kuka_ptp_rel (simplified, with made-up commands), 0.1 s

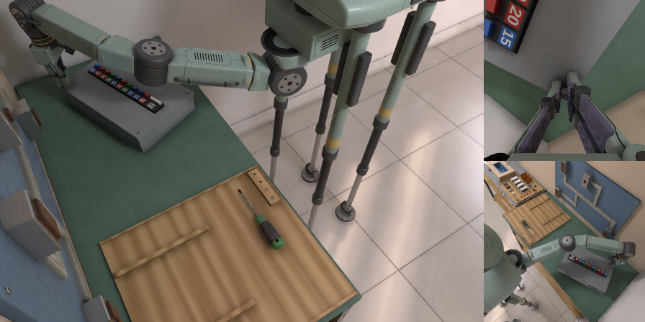R joints 16 104 89 43 81 101 160, 757 -418 95, 0 0 -100, 64 76 0, 8. Torso joints 560. Base. Camera 792 679 923, -32 -51 -80, -84 54 -1

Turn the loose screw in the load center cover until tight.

PTP_REL {A1 -0.76, A2 0.05, A3 -0.17, A4 1.45, A5 -0.02, A6 -0.41, A7 -0.36}
GRIP(17.7)
